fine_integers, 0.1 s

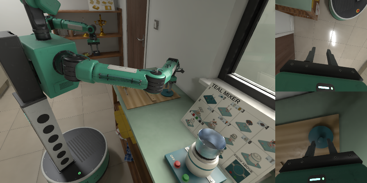R 649 -495 60, 0 0 -100, -48 -88 0, 41. L 547 302 190, 0 1 -100, -88 48 0, 40. Base. Camera -205 -896 647, 63 53 -57, 65 -76 3
64864,-49475,6023,-30432,7717,40,4101,54709,30169,19000,-15989,26991,112,3997,0,0,0

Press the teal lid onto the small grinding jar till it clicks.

64913,-49386,4300,-30429,7714,29,4101,54711,30170,19003,-15995,26998,113,3997,-1,-2,-2
